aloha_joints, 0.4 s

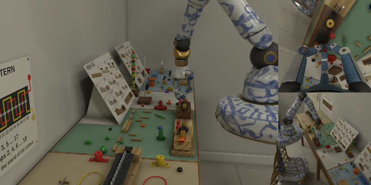R joints -4 31 -40 126 35 34 -61, 374 -188 100, 0 -1 -100, 100 0 0, 7, tips 0 -11 146, 10 5 146, -11 6 146. Torso joints 566. Base. Camera 349 1173 503, 15 -95 -27, -99 -16 -1
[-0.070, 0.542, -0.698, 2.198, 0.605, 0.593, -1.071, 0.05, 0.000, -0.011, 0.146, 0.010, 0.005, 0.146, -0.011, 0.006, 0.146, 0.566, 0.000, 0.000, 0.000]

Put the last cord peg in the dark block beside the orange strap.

[-0.051, 0.558, -0.676, 2.200, 0.625, 0.574, -1.087, 0.00, 0.000, -0.007, 0.144, 0.005, 0.003, 0.144, -0.006, 0.004, 0.143, 0.567, 0.000, 0.000, 0.000]
